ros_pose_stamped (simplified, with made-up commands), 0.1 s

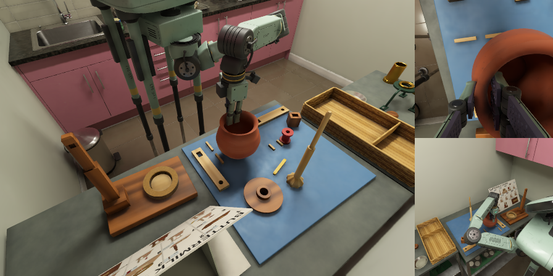R 564 -88 161, -1 1 -100, 94 -34 -2, 17. Base. Camera 910 -485 622, -52 44 -73, 67 74 -4
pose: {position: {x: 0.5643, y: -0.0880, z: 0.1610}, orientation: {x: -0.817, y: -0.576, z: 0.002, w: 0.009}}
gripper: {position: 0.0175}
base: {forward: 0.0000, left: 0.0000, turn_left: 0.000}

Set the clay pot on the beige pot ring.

pose: {position: {x: 0.5527, y: -0.1351, z: 0.1730}, orientation: {x: -0.835, y: -0.551, z: 0.007, w: 0.012}}
gripper: {position: 0.0000}
